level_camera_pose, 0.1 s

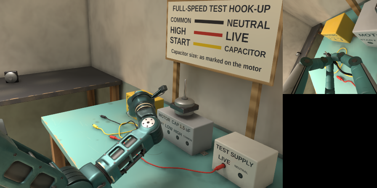R -14 351 907, -13 35 93, 14 93 -33, 0, tips 0 -1 146, 11 6 152, -11 6 152. Base. Camera 1341, 0 32 95, 100 0 0
R497588477487535593514593467000t500500500i500500500m500500500 B500500500

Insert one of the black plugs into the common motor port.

R503590473509526596505596474000t500502499i480489487m520488486
